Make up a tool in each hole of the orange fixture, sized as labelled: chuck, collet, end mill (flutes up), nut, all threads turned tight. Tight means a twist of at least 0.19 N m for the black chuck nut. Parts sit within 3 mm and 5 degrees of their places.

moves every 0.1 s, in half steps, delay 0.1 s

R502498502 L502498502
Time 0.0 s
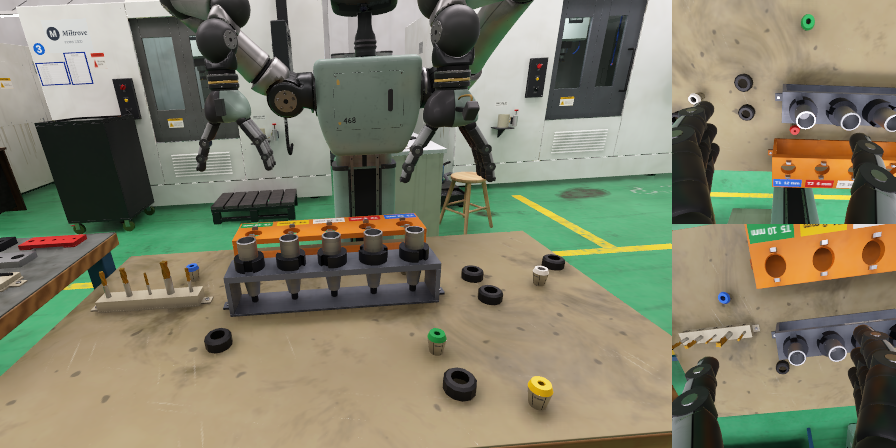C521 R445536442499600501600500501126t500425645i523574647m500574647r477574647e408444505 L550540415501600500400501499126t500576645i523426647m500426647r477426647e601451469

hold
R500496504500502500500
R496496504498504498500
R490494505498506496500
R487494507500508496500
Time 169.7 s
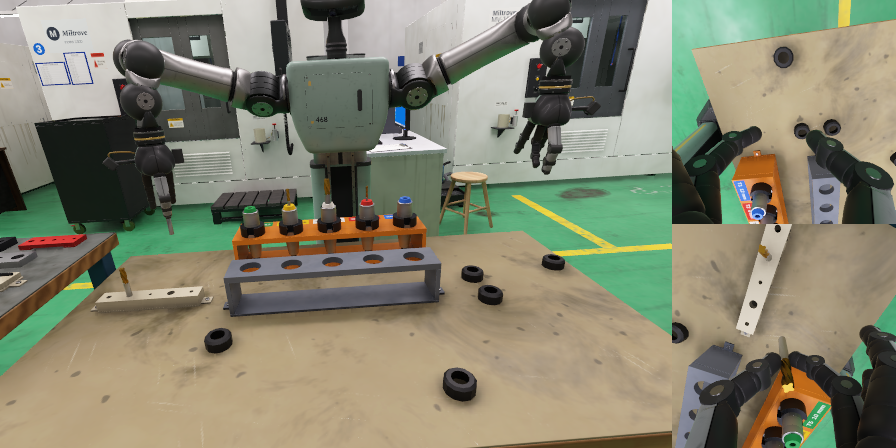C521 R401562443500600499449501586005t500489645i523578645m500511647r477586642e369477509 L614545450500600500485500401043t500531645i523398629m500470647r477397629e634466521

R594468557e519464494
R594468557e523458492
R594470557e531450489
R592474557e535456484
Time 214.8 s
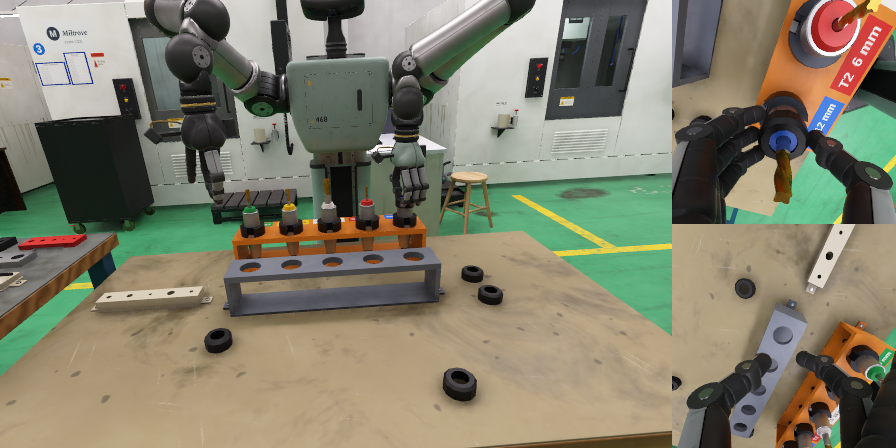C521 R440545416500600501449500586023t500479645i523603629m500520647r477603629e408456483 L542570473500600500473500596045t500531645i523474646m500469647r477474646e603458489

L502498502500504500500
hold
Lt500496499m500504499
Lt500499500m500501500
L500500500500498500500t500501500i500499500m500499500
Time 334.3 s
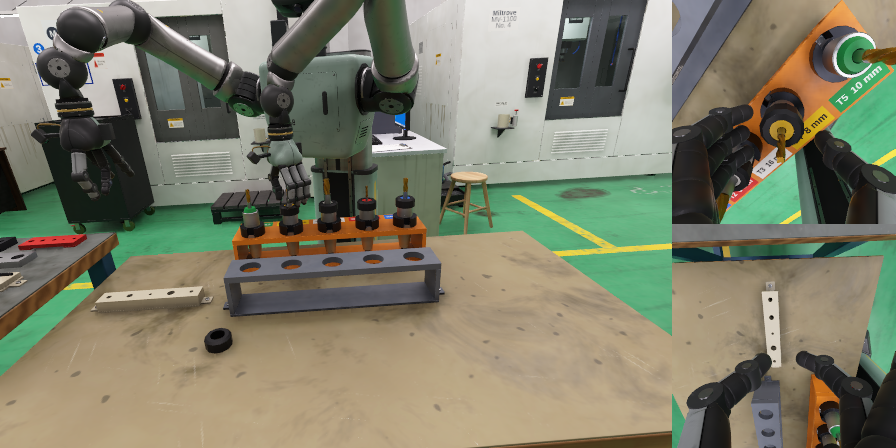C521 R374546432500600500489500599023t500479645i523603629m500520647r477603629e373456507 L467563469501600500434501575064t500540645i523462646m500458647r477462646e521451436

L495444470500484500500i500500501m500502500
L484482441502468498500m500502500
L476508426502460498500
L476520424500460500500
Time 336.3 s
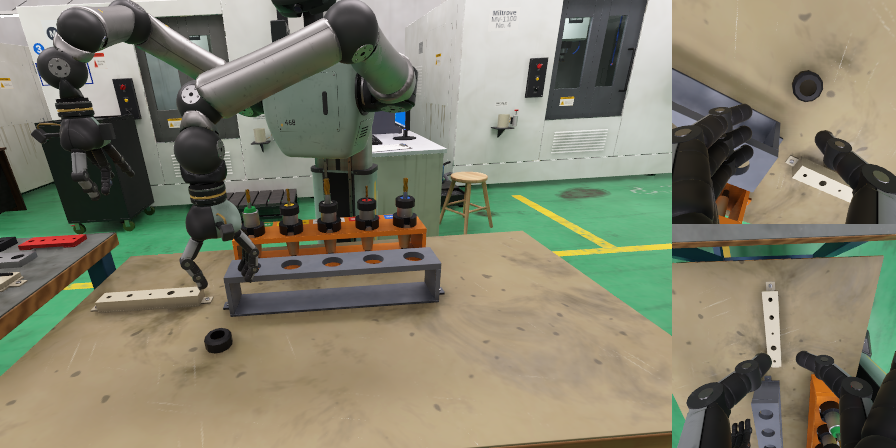C521 R374546432500600500489500599023t500479645i523603629m500520647r477603629e373456507 L443581397501600502414501449062t500540645i523461647m500461646r477462646e509478426

L488544457498468500500
L493538475498474500500
L499522490
L504506500498496502500
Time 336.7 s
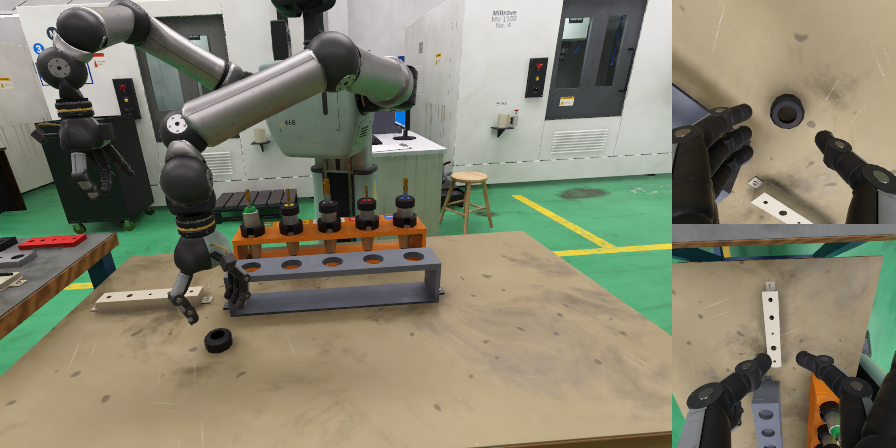C521 R374546432500600500489500599023t500479645i523603629m500520647r477603629e373456507 L440590388501600501427501431062t500540645i523461647m500461646r477462646e500490427

hold
hold
hold
hold
L500518502
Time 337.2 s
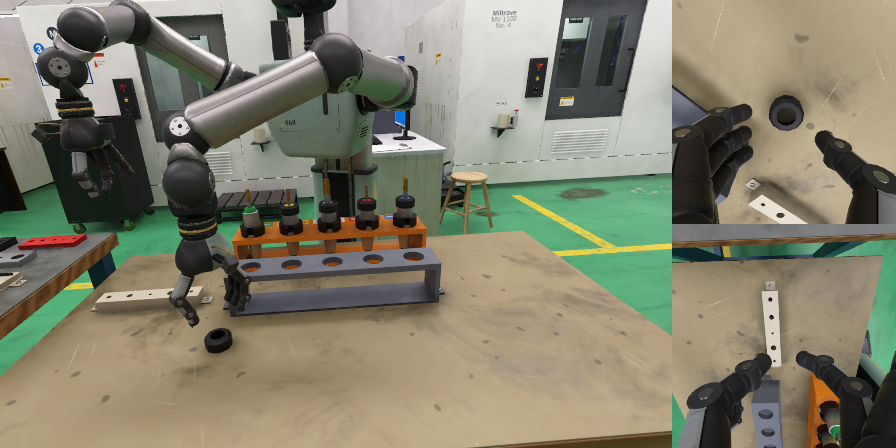C521 R374545433500600500489500599023t500479645i523603629m500520647r477603629e373456507 L440591388500600501428500431062t500540645i523461647m500461646r477462646e501490426

L496536502
L496548502498500498500
L498548500e480552504
L500542502
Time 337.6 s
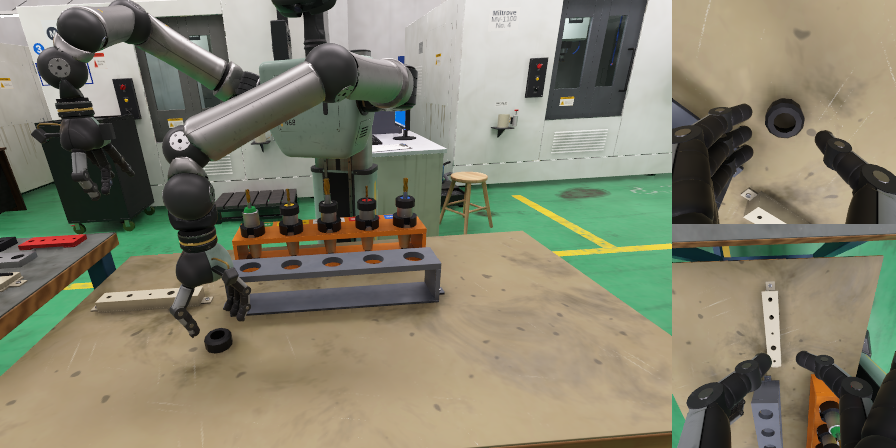C521 R374545432500600500489500599023t500479645i523603629m500520647r477603629e373456507 L439597388500600500428500431062t500540645i523461647m500461646r477462646e498495427

L504532502
L504522502
L504516504
L502510504
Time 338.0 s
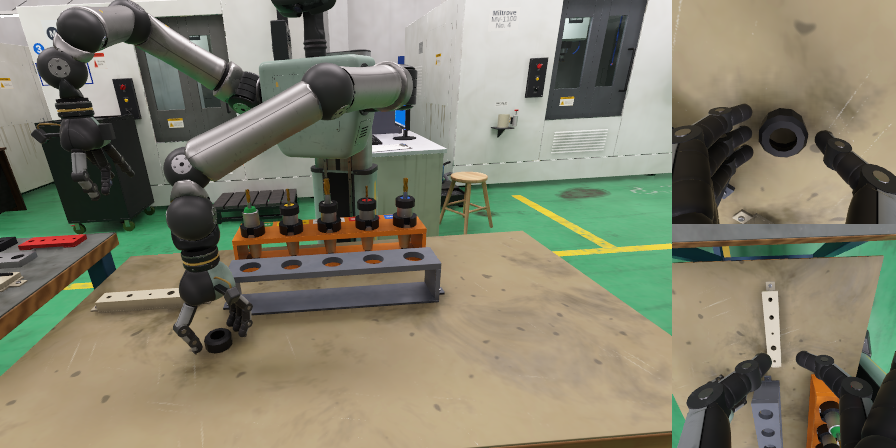C521 R374546432500600500489500599023t500479645i523603629m500520647r477603629e373456507 L439605388500600500428500431062t500540645i523461647m500461646r477462646e497502427

hold
hold
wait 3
L504496502
hold
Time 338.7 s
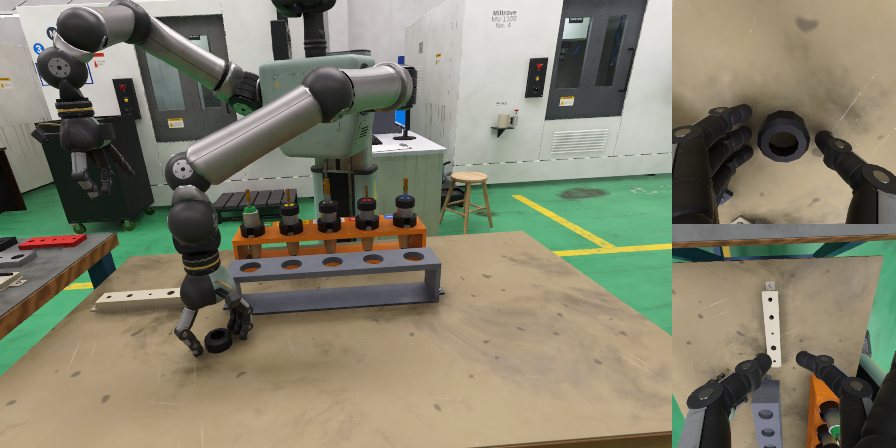C521 R374545433500600500489500599023t500479645i523603629m500520647r477603629e373456507 L439607389500600500428500431062t500540645i523461647m500461646r477462646e497503427

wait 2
Lt500496500i500504500m500503500r500503501
Lt500493500i500507500m500507500r500507501
Lt500490500i500510500m500510500r500510500
Lt500489500i500511500m500511500r500511500
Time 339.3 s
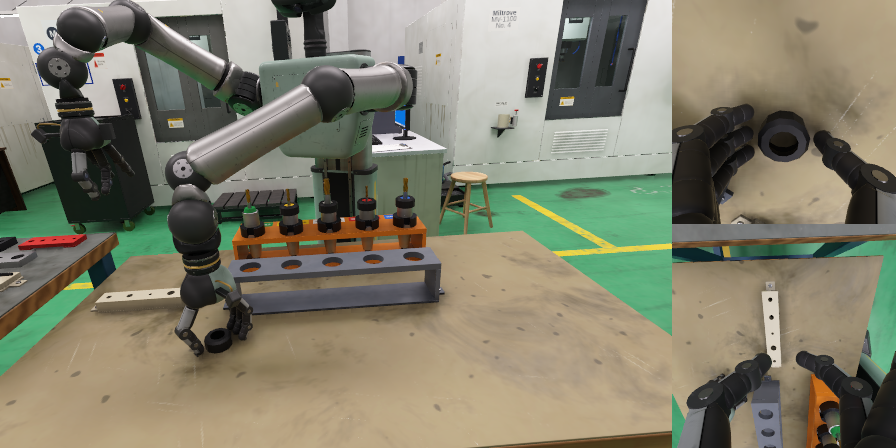C521 R374546433500600500489500599023t500479645i523603629m500520647r477603629e373456507 L439607388500600500428500431057t500538645i523464647m500463646r477464647e497503427

Lt500490500i500505500m500511500r500505500
Lt500501500i500506500m500499500r500505500
Lt500495498i500502499m500503499r500502499
Lt500485496i500507498m500508498r500506498
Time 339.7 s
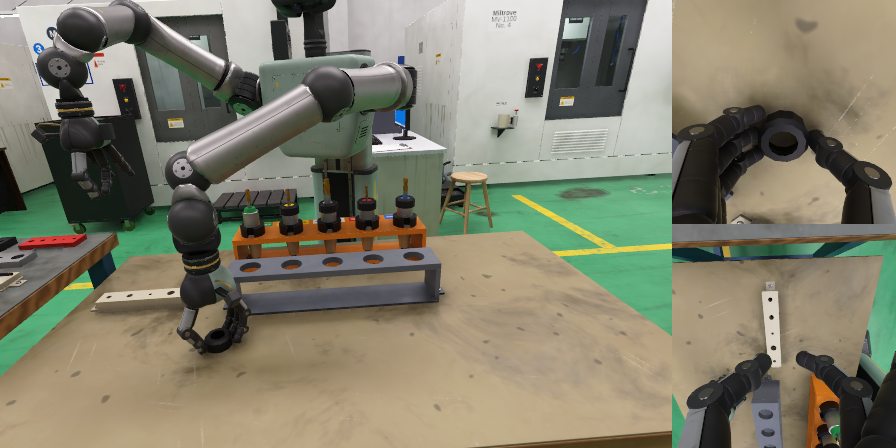C521 R374545433500600500489500599023t500479645i523603629m500520647r477603629e373456507 L439606388500600500428500431046t500532645i523474647m500469647r477474647e497503427

Lt500476492i500510497m500514497r500510497
L504494504t500476492i500510497m500516496r500511497
L502472504500492500500t500476492i500509498m500519496r500512497
L502444504500484500500
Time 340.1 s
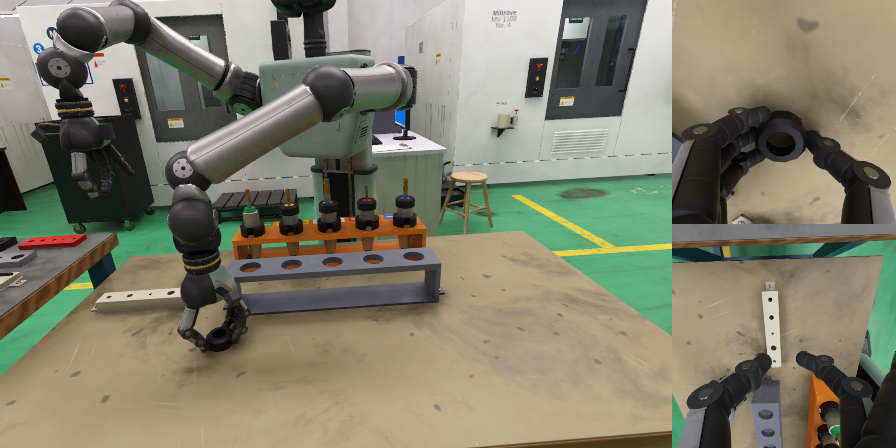C521 R374546432500600500489500599023t500479645i523603629m500520647r477603629e373456507 L439606389501600500428500430042t500528644i523479645m500468647r477476646e497503427

L503422508500474502500i500508498
L503410514500466502500t500477492m500519495
L504408524500464500500
L503412534502464498500
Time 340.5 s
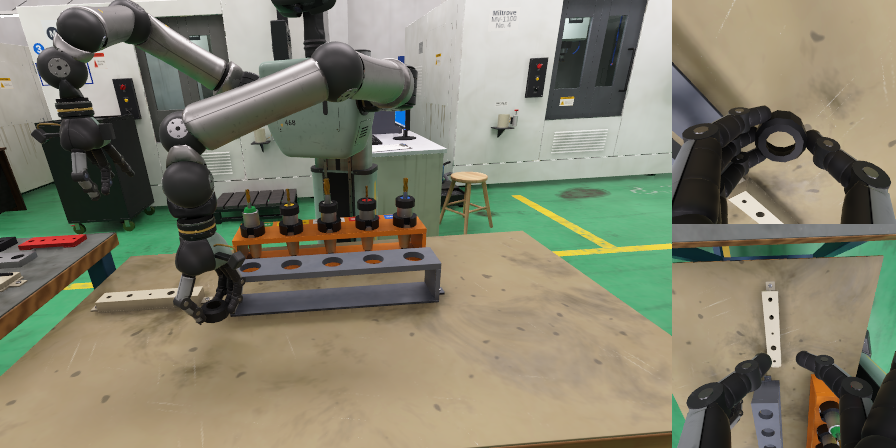C521 R374545432500600500489500599023t500479645i523603629m500520647r477603629e373456507 L439589390500600499445499417042t500528644i523479646m500468647r477477646e502494425

L503420546502464500500e517444504
L502428560500462500500t500478493i500507498e521434508
L505442574500462500500e521446506
L506452582502462500500e519456506
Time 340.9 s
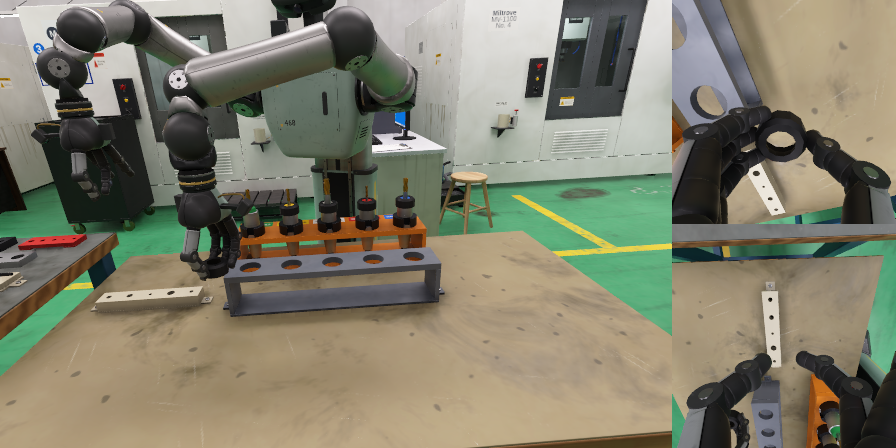C521 R374546432500600500489500599023t500479645i523603629m500520647r477603629e373456507 L439573401500600499470499405042t500528644i523479646m500468647r477477646e507481426

L504460584502462500500e513456511
L505464586502462500500e509460513
L505464588502464500500e507470511
L505464586502464500500e505466514
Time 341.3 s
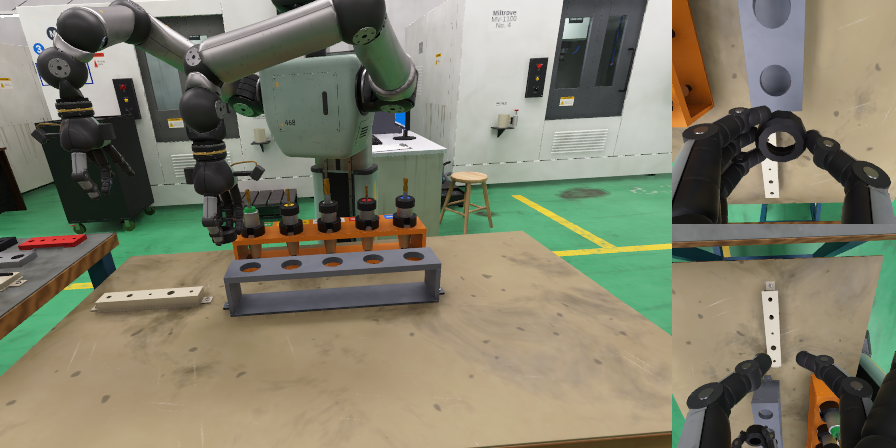C521 R374546433500600500489500599023t500479645i523603629m500520647r477603629e373456507 L440565420500600499498499400042t500528644i523479646m500468647r477477646e512470427

L505464586502462500500e501468514
L505464586502462500500e498470516
L505464588502462500500e496466521
L505462588500462500500e494472519
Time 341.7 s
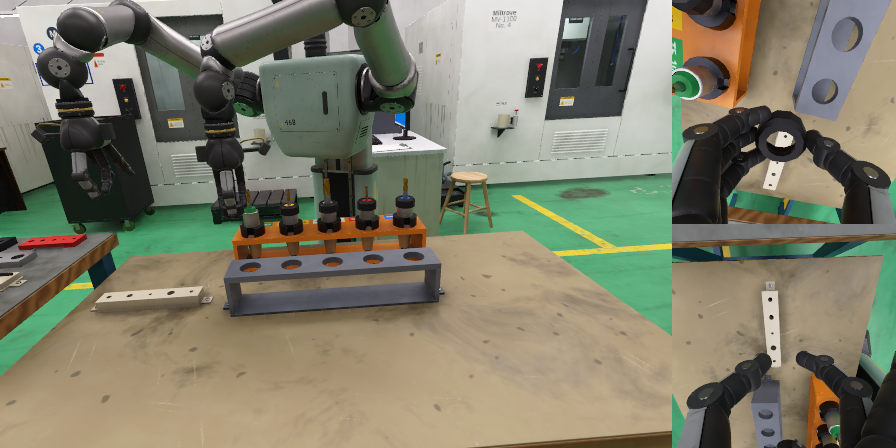C521 R374545433500600500489500599023t500479645i523603629m500520647r477603629e373456507 L441558436500600500523500403042t500528644i523479646m500468647r477477646e513463431

L505462588500464500500e492480517
L505466588502464500500e490470525
L504472584502464500500t500479493r500510497e486472525
L506484578502466500500e483488516
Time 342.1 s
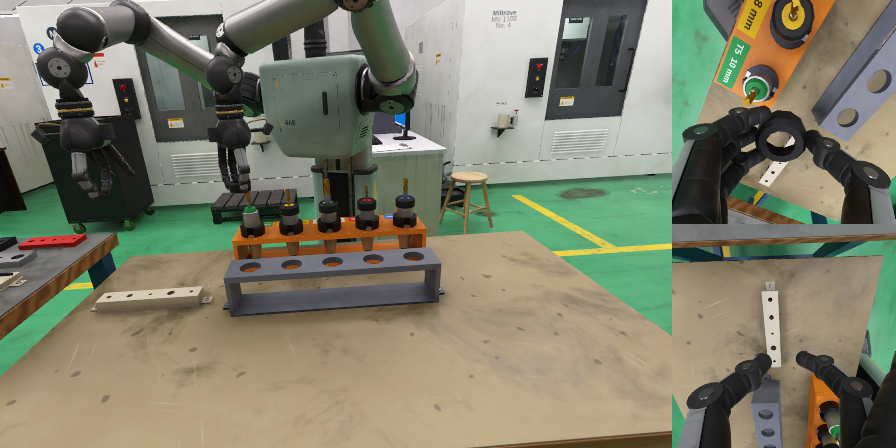C521 R374546432500600500489500599023t500479645i523603629m500520647r477603629e373456507 L442550457500600499552499415042t500528644i523479646m500468647r477477646e512456436

L505508554502476500500e482508502
L503528528500486500500
L503540512500492500500
L502538504
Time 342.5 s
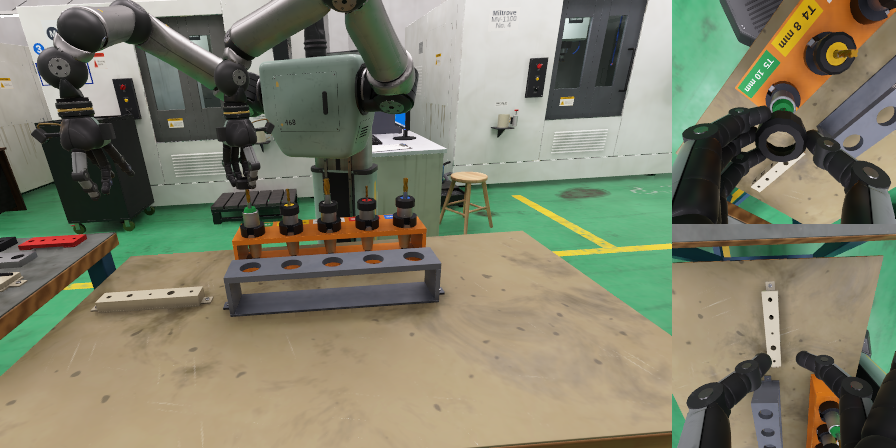C521 R374546433500600500489500599023t500479645i523603629m500520647r477603629e373456506 L443553468500600499565499424042t500528644i523479646m500468647r477477646e508456437

L502522502
hold
hold
hold
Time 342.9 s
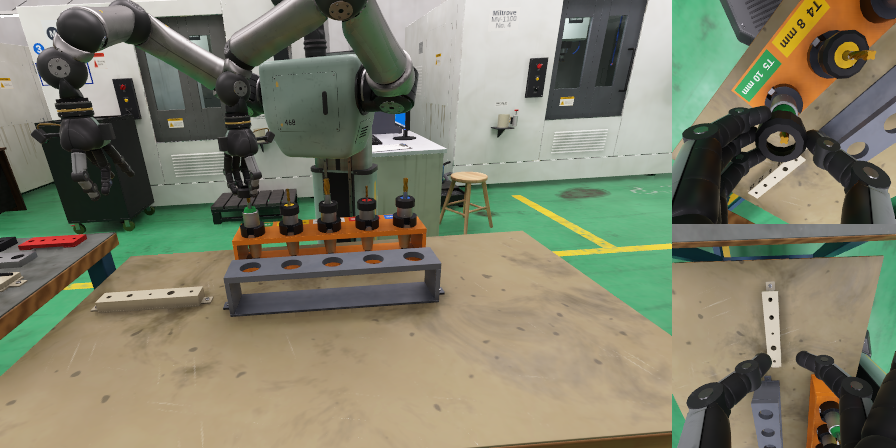C521 R374546433500600500489500599023t500479645i523603629m500520647r477603629e373456507 L443557468500600500565500424042t500528644i523479646m500468647r477477646e506459436

L504516498
L506534497
L506542499502500500500
L502536500
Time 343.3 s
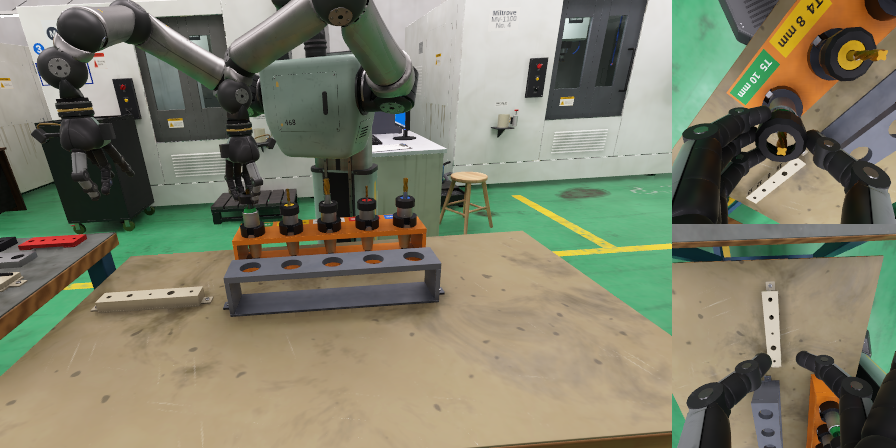C521 R374546433500600500489500599023t500479645i523603629m500520647r477603629e373456507 L443563467500600500565500424042t500528644i523479646m500468647r477477646e505462435

L502526502
L502514502
L504512502
L504512502
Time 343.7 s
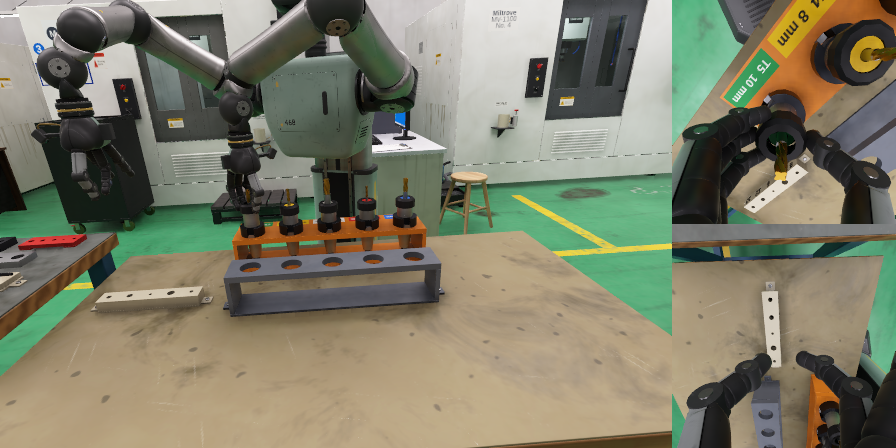C521 R374546433500600500489500599023t500479645i523603629m500520647r477603629e373456507 L443568467500600501565500424042t500528644i523479646m500468647r477477646e503466433

hold
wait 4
L504500500
hold
hold
